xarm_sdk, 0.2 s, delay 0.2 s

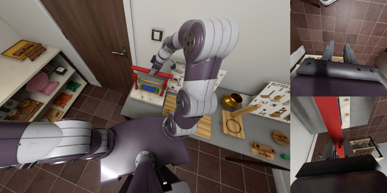R 445 -158 344, 17 30 -94, -87 50 1, 29. L 76 466 280, 0 1 -100, -82 57 1, 33. Base. Camera 3 -12 858, 45 -10 -89, -21 -98 0
right.set_servo_cartesian([445.0, -158.4, 343.9, 179.6, 20.1, -119.8])
right.set_gripper_position(265)
left.set_servo_cartesian([76.2, 465.9, 280.0, 179.6, 0.3, -124.7])
left.set_gripper_position(295)
base.move(0.0, 0.0, 0.0)

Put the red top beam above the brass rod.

right.set_servo_cartesian([458.5, -151.5, 319.3, 179.9, 20.7, -119.8])
right.set_gripper_position(0)
left.set_servo_cartesian([76.3, 465.9, 280.0, 179.6, 0.3, -124.7])
